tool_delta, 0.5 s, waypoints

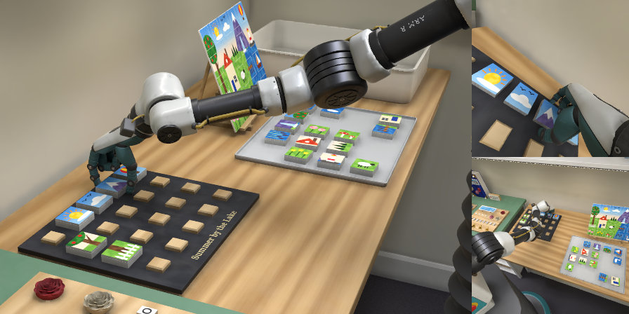R -221 658 1288, 0 100 1, -93 0 37, 37, tips 15 11 124, 15 82 125, 6 44 68, -10 42 60, -21 41 54. Base. Camera 686, 1 42 91, 100 -3 0

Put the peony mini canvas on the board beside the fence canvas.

R497496463500496493499t500501500i500500500m500500506r500500504l500499505 B500500500
